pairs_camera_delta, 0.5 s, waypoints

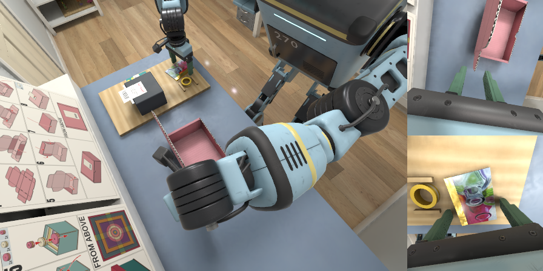R -91 -296 909, 6 46 89, -71 -60 36, 95. L -15 124 476, -5 24 97, 85 -51 16, 35. Camera 687, -6 -47 -88

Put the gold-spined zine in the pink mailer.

R: position x=+0 y=+1 z=+2 rotation rx=-0.3 ry=+0.1 rz=-0.1 grip=-26 | L: position x=+0 y=+0 z=+0
